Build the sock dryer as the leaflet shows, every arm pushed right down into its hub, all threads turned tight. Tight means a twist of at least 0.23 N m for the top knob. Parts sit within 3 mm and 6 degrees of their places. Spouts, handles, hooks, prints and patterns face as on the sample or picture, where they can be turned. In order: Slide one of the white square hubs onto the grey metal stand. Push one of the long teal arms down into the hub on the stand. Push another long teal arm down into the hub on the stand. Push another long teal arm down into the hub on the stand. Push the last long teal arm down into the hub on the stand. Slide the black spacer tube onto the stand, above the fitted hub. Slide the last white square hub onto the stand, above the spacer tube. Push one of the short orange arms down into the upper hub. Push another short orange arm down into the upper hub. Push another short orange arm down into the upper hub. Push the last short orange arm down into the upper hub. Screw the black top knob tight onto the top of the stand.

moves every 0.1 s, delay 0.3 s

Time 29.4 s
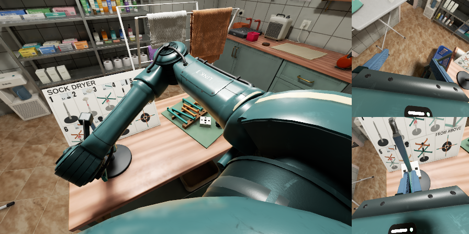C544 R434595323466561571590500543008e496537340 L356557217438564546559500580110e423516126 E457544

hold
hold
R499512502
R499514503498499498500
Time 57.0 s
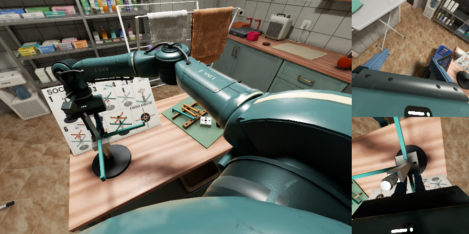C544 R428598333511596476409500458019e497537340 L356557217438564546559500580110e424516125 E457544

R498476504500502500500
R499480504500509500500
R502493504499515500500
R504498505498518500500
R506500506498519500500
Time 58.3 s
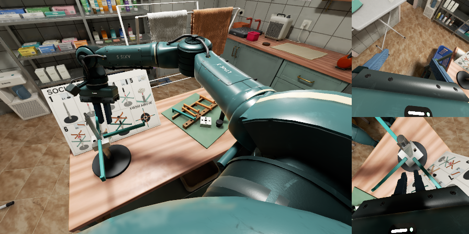C544 R435591340496595470401500512019e511535346 L356557217438564546559500580110e424516125 E457544

R523508518498518500500
R523507519498518501500
R525509521499519501500
R526509521499518501500
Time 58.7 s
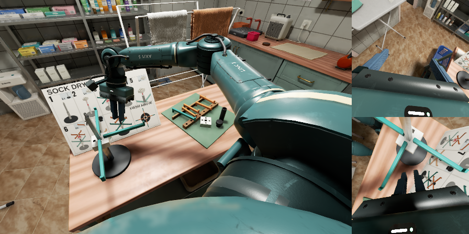C544 R444594348487594470408500539019e525535349 L356557217438564546560500580110e424516125 E457544

R526509521499518501500
R526509522499519501500
R526510522499519501500
R527510522499518501500
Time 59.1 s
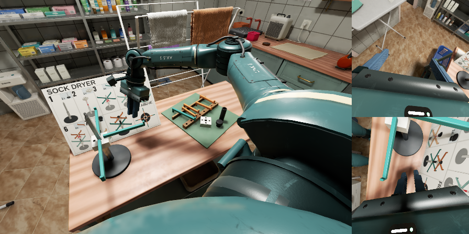C544 R455597357477593473423500564019e539537350 L356557217438564546559500580110e424516125 E457544

R527510522499518501500
R526509522500518501500
R526509522500518501500e522499494
R526510522499519501500
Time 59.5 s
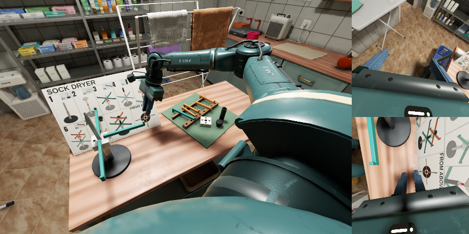C544 R466602367469593479444500583019e552539349 L356557217438564546559500580110e424516125 E457544

R525509521500519502500
R524510520500518502500
R523509520500518501500
R522508520500519501500
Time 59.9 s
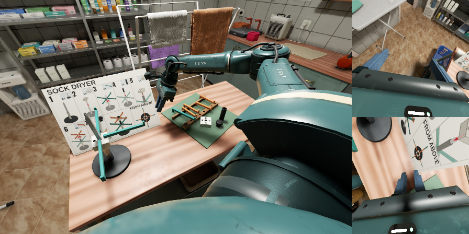C544 R478606377462592488470500595019e562540346 L356557217438564546559500580110e424516125 E457544

R520508518500518502500
R519508517500518502500
R517507516501518501500
R515507515501519501500
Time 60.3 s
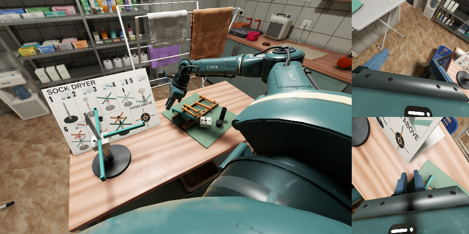C544 R488610385458591499498500600019e569540343 L356557217438564546559500580110e424516125 E457544

R512506513501519501500
R510506511501518501500
R508506509501518502500
R506505507501518502500
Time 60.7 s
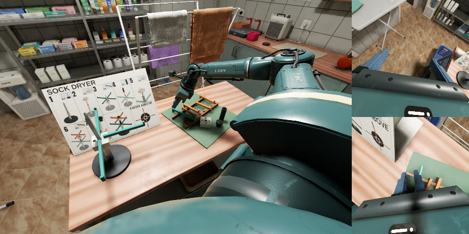C544 R495613393457590511526500597019e574541340 L356557217438564546559500580110e424516125 E457544

R503504505501515501500
R501503503500511501500
R500501502500506500500
hold
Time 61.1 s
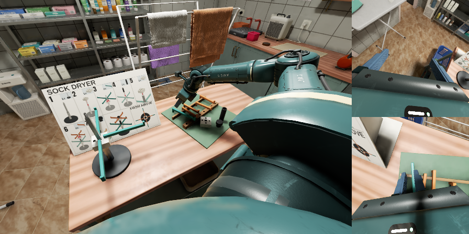C544 R499616397460589524551500586019e576541339 L356557217438564546559500580110e424516125 E457544

R500500500500500500500
hold
R500501501
R496508503
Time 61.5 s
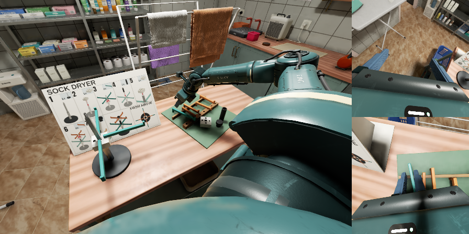C544 R499616398463588528560500580019e576541339 L356557217438564546559500580110e424516125 E457544

R493516504e488500507
R492519505e485502508
R492516507
R493515505
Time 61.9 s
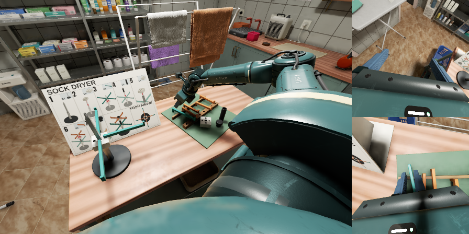C544 R498619399463588528560500580019e574542340 L356557217438564546559500580110e424516125 E457544

R494512504
R497507503
R499502501
hold
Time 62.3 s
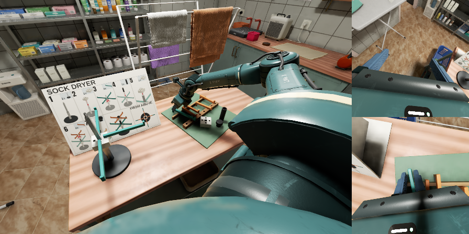C544 R495626401463588528560500580019e568543343 L356557217438564546559500580110e424516125 E457544

R500499500500500500481
hold
hold
hold
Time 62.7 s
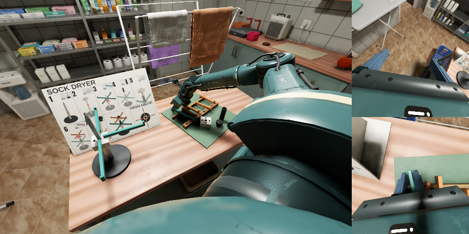C544 R494627401463588528560500580017e567544344 L356557217438564546559500580110e424516125 E457544

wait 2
R500488500
R499474499500501500500
R497462497500507500500
R494456493500514500500
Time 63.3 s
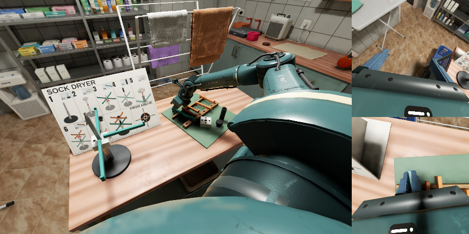C544 R494627401463588528560500580008e567544343 L356557217438564546559500580110e424516125 E457544

R488453489500518500500
R484452485500519500500
R480454481499519500500
R478457478499519500500
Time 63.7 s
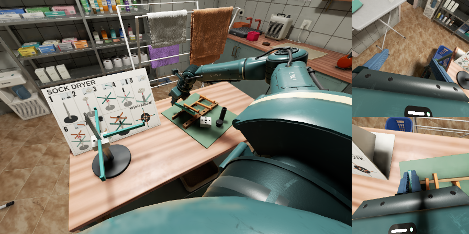C544 R493612400466588532568500573008e571540342 L356557217438564546559500580110e424516125 E457544

R475459476500518500500e481485508
R473461474500518500500e473483510
R472463473500518500500e468482510
R471466472500518500500
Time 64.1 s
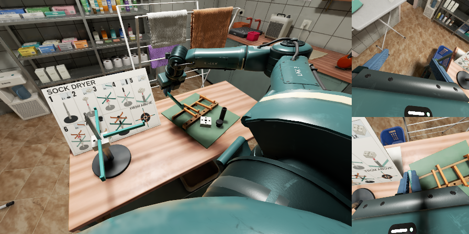C544 R485591392476588540586500550008e568535343 L356557217438564546559500580110e424516125 E457544

R469468470499518500500
R467471469499518500500
R466474468500518500500
R465476466500518500500e447480497
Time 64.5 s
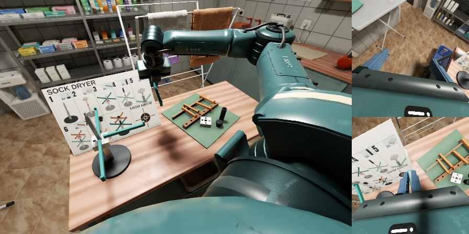C544 R473575380488588546597500525008e555528347 L356557217438564546559500580110e424516125 E457544

R464479465500518500500e445480492
R464482465500518500500e445478486
R462486464500519501500e445473479
R462490464500519501500e446469471
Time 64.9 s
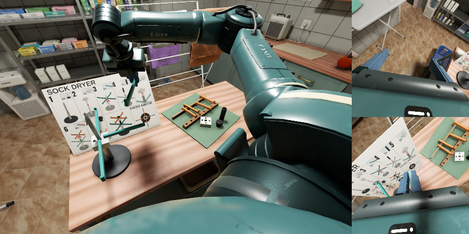C544 R458563365501588547600500498008e532520348 L356557217438564546559500580110e424516125 E457544

R461494463500518501500e447474466
R461499463500518501500e447484463
R464505465500519500500e450496463
R466511467500519500500e453503462
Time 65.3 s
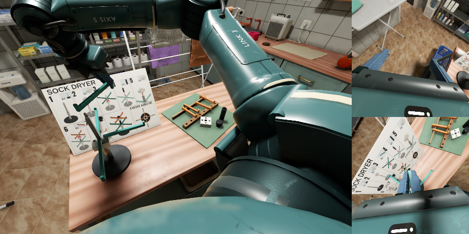C544 R442557350514588545595500470008e508508339 L356557217438564546559500580110e424516125 E457544

R470517469500518501500e457511466
R474522473500518501500
R481530477500519501500
R487536482500519501500
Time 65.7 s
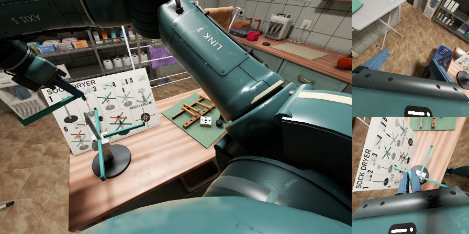C544 R426559334527588538583499444008e486505322 L356557217438564546559500580110e424516125 E457544

R497540489500518500500
R504542495500518500500
R509537500500515500500
R511528502500511500500
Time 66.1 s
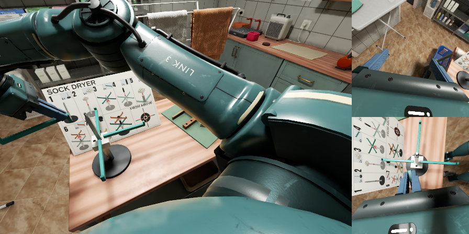C544 R417571323536589529563500423008e472516312 L356557217438564546559500580110e424516125 E457544

R507515502500506501500
R502505500
hold
R500500500
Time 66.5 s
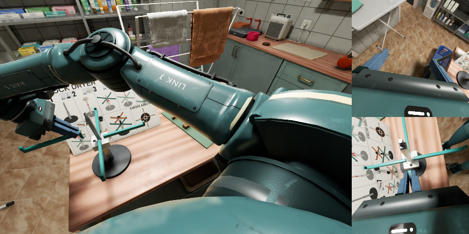C544 R420587322542588521544500410008e471525314 L356557217438564546559500580110e424516125 E457544

R501500501
R504501502500502500500
R508503503500503500500
R510504504500504500500
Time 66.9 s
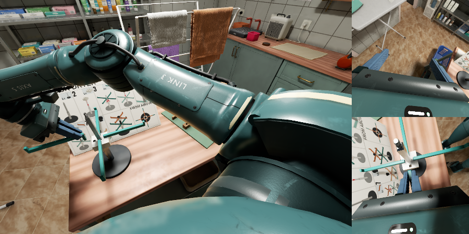C544 R421588322542589520542500409008e472525315 L356557217438564546559500580110e424516125 E457544

R510504504500504500500
R507504503500503499500
R504504502
R501507500
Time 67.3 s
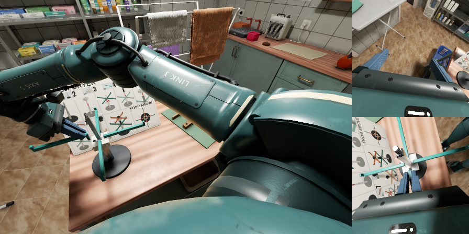C544 R424590324543589518539500408008e474525318 L356557217438564546559500580110e424516125 E457544

R500510500
R500510500500496500500
R500510500500493501500
R501510501499495501500
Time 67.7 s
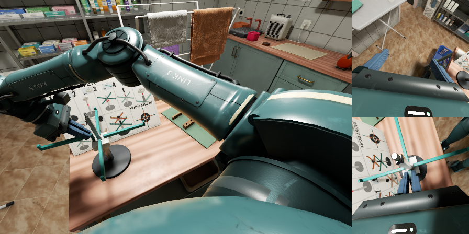C544 R426592324544588517536500407008e475526319 L356557217438564546559500580110e424516125 E457544

hold
hold
R500502501
R500495501
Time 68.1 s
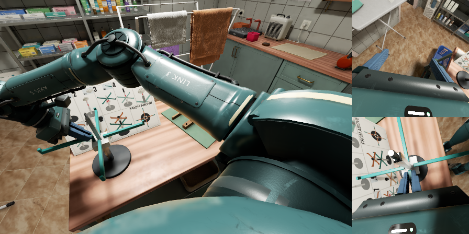C544 R426593325543588521542501409008e474526320 L356557217438564546559500580110e423516126 E457544

R499494501500503501500
R499496500500506500500
R499504499
R499509500
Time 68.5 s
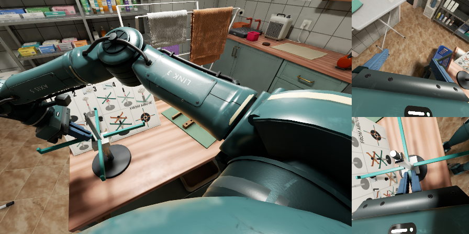C544 R426592324543588520542500409008e475525320 L356557217438564546559500580110e424516125 E457544

R500510500500497500500
R500508500500494500500
R501507500500495500500
hold
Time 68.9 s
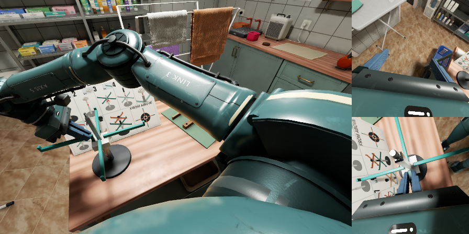C544 R426593324544588517537500407008e475527319 L356557217438564546559500580110e424516125 E457544

R500506500499499500500
hold
hold
R501511500499500501500
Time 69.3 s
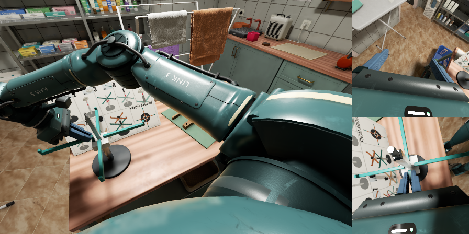C544 R425594325543588521543500410008e474527319 L356557217438564546559500580110e424516125 E457544

R501516500
R501519500498501501500
R501523501
R501525501
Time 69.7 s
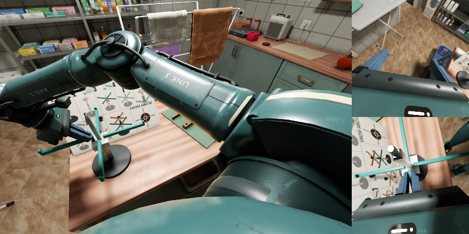C544 R425594325543588521543501410008e474527319 L356557217438564546559500580110e423516125 E457544

R501523500498500501500
R501522500
hold
hold
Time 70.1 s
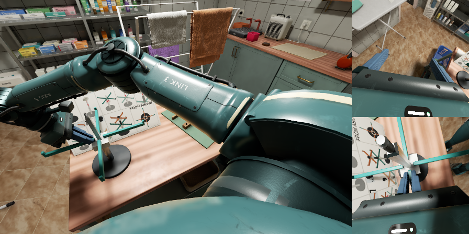C544 R425598325544588520542500409008e473529319 L356557217438564546559500580110e423516126 E457544

R501511500
R501501501498500502500
R501498501
R500496500
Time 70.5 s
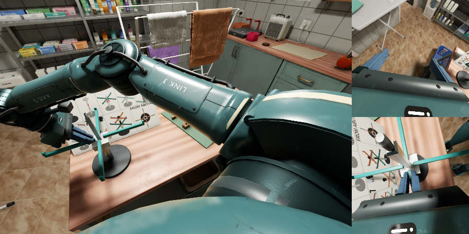C544 R425598325544587521542500409008e472530318 L356557218438564546559500580110e423516126 E457544

R500495500
R500497500501499500500
hold
hold
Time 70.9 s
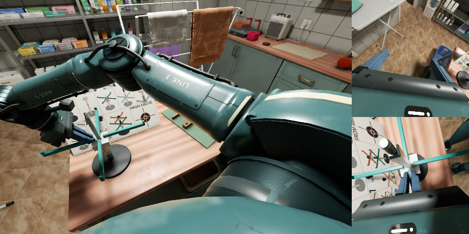C544 R426597324543589519542499409008e475528319 L356557217438564546559500580110e424516125 E457544

R500505500
R500509500
R500505500
R500501500500500500511
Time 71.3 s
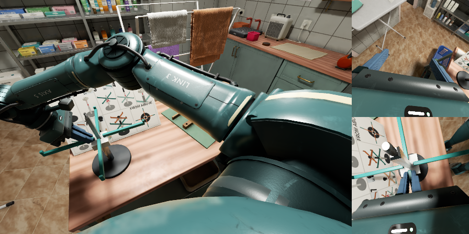C544 R426596324542588520542500409008e475528319 L356557217438564546559500580110e424516125 E457544

R500500501499500500500
hold
hold
R500500499
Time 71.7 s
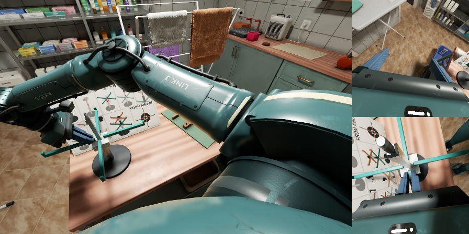C544 R425597324543588520542500409011e474529319 L356557217438564546559500580110e424516125 E457544

hold
hold
R495488498
R491476496500498500500
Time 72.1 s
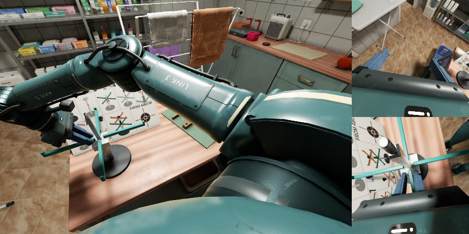C544 R426597324543588520542500409019e474529319 L356557217438564546559500580110e424516125 E457544

R493477495501492499500
R496485495501486498500
R499492496501483498500
R502496495501482498500
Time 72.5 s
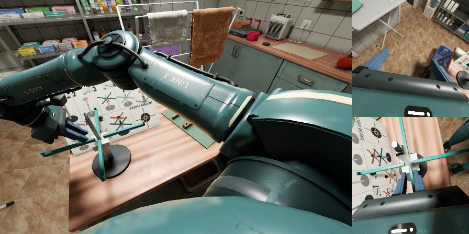C544 R423591323542588521545500411019e473526317 L356557217438564546559500580110e424516125 E457544

R504498495502482498500
R505499494502482498500
R505500494501482498500
R506501495501483498500
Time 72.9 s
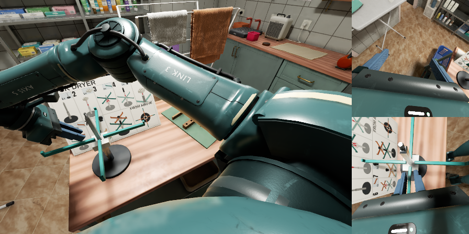C544 R423588321538587533566500425019e474522317 L356557217438564546559500580110e424516125 E457544

R507501495502483499500
R507501495502483499500
R507500495502483499500e507487502
R507500495502482499500
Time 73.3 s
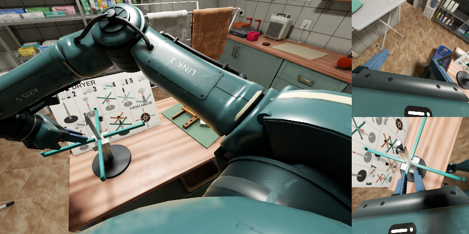C544 R426588319529585544584499446019e476517318 L356557217438564546559500580110e424516125 E457544

R508499495502482499500
R508498496502483499500
R508498496502483499500
R508498496502482499500
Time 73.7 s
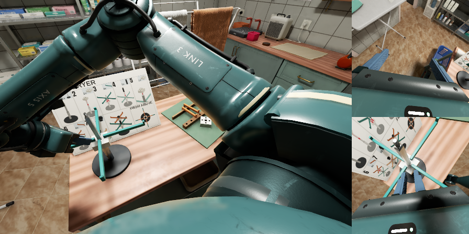C544 R429587317516583554596500471019e480512320 L356557217438564546559500580110e424516125 E457544

R508497497502482500500
R508496498502483500500
R508497498502483500500
R507497499502483500500
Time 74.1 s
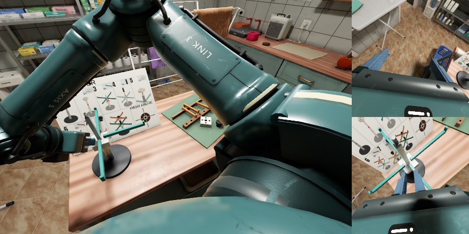C544 R433586315502581559600499498019e484507322 L356557217438564546559500580110e424516125 E457544

R506498501502483500500
R504499502502483501500
R502501503502486501500
R500503503502490500500
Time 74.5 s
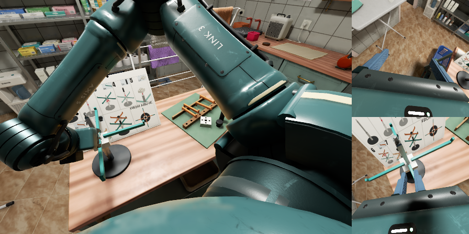C544 R436585314485579560597500524019e490503325 L356557217438564546559500580110e424516125 E457544

R499503502501495500500
hold
hold
hold
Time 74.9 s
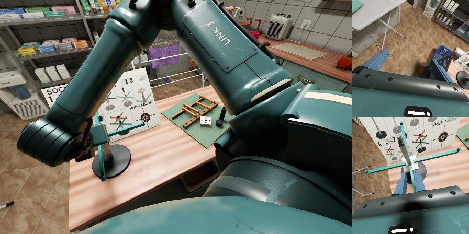C544 R436585316473577558591500542019e495502328 L356557217438564546559500580110e424516125 E457544

R498508506
R496516512
R495518513e497509504
R495517511e496508502
R496515508500499500500
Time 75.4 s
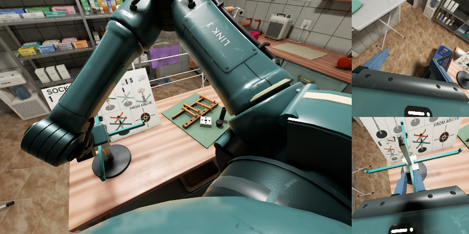C544 R436587317473577558591500542019e495503329 L356557217438564546559500580110e424516125 E457544

R497512507
R499507505
hold
hold
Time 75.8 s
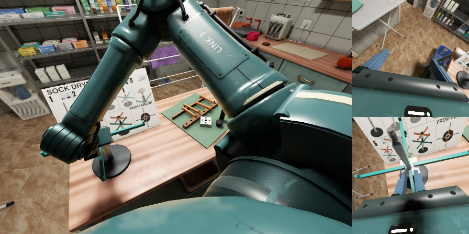C544 R434594321473577558591500543019e494508330 L356557217438564546559500580110e424516125 E457544

R500500499500500500481
hold
hold
hold
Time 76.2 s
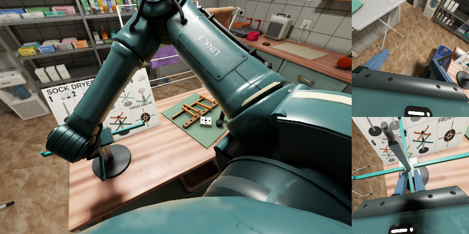C544 R434596323473577558590500543019e493509331 L356557217438564546559500580110e424516125 E457544

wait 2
R500506501
R500512501499500499500
R500517502498500498500
R500522502
